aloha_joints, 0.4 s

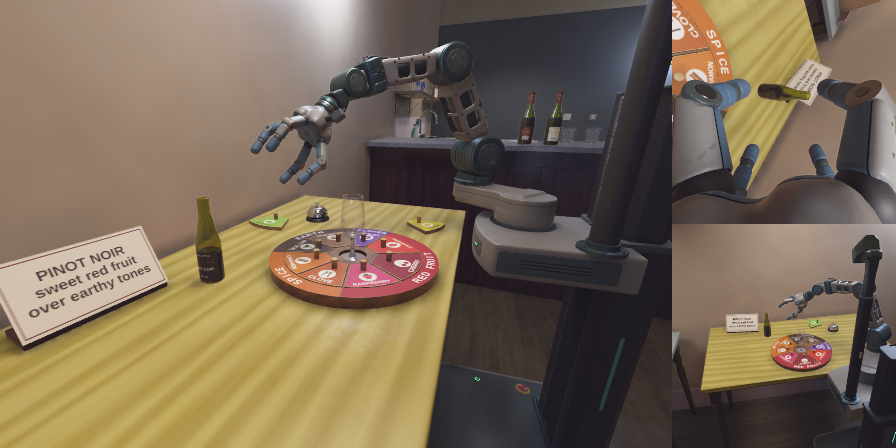R joints 42 -73 19 90 -21 22 46, 621 286 247, 42 64 -64, 89 -13 45, 114, tips 0 -66 157, 66 0 157, 0 66 158, -66 0 158. Torso joints 578. Base. Camera 273 949 342, 30 -90 -31, -95 -31 0
[0.727, -1.267, 0.339, 1.574, -0.370, 0.380, 0.794, 0.71, 0.000, -0.066, 0.157, 0.066, 0.000, 0.157, 0.000, 0.066, 0.158, -0.066, 0.000, 0.158, 0.578, 0.000, 0.000, 0.000]

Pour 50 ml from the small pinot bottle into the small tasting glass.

[0.807, -1.225, 0.833, 1.439, -0.660, -0.320, 0.396, 0.71, 0.000, -0.067, 0.157, 0.067, 0.000, 0.157, 0.000, 0.067, 0.158, -0.066, 0.000, 0.158, 0.578, 0.000, 0.000, 0.000]
